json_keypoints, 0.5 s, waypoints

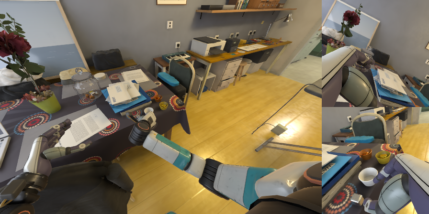R 555 -93 77, 72 23 -65, 32 -95 1, 18, tips 15 22 122, 15 73 123, 6 36 87, -9 31 79, -18 32 70. L 417 159 252, 57 -76 -30, -82 -50 -28, 93, tips 15 10 122, 21 -103 119, 4 -105 123, -13 -106 119, -28 -101 98. Camera 121 -31 569, 67 -27 -69, -38 -93 0
{"right": {"points": [469.0, -120.9, 155.8, 549.1, -74.6, 77.0, 561.3, -110.9, 77.4], "thumb": [14.8, 21.5, 121.9], "index": [14.8, 73.3, 123.2], "middle": [6.1, 36.3, 86.7], "ring": [-8.6, 31.5, 78.6], "little": [-18.0, 31.8, 70.4]}, "left": {"points": [348.6, 250.7, 288.5, 371.0, 130.6, 236.8, 463.5, 187.7, 268.0], "thumb": [15.0, 9.7, 122.0], "index": [21.3, -103.4, 119.1], "middle": [4.0, -104.9, 122.9], "ring": [-12.6, -105.6, 119.4], "little": [-28.4, -101.5, 98.4]}}

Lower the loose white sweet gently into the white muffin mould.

{"right": {"points": [519.2, -107.6, 103.6, 597.9, -56.8, 26.0, 610.6, -94.6, 24.4], "thumb": [14.8, 20.4, 121.8], "index": [14.8, 74.5, 123.1], "middle": [5.9, 36.1, 86.6], "ring": [-8.8, 30.7, 77.5], "little": [-18.0, 32.3, 70.2]}, "left": {"points": [348.9, 250.4, 288.7, 371.3, 130.3, 237.0, 463.8, 187.4, 268.2]}}
